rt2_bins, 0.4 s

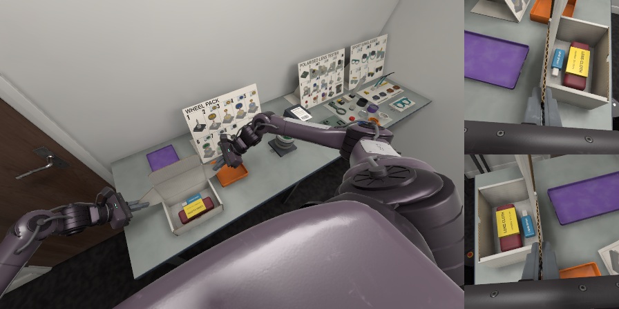R 490 -172 1019, 14 71 -69, 98 -19 0, 2. L 489 131 1002, 14 -70 -69, -98 -20 0, 2. Base. Head -30 54. Camera 120 -37 1646, 51 -30 -81, -50 -87 0

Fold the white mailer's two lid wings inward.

0 117 132 128 126 128 72 254 115 123 128 128 127 185 255 128 128 128 128 128
